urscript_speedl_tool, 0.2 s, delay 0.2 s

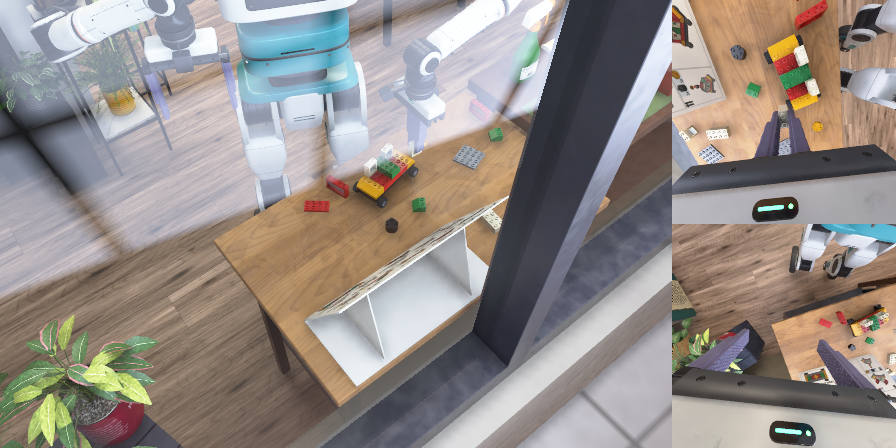R -321 843 929, 0 100 0, 98 0 17, 128. L 141 1078 1026, 1 100 0, -55 1 84, 15. Base. Camera 1215, -4 81 59, 100 5 0

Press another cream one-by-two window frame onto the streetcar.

speedl(in_tool([0.000, 0.000, 0.000, 0.00, 0.00, 0.00]), a=5) # right
rq_move(0) # right
speedl(in_tool([0.003, 0.012, 0.003, 0.00, 0.01, -0.08]), a=5) # left
rq_move(239) # left
set_base([0.000, 0.000, 0.00])
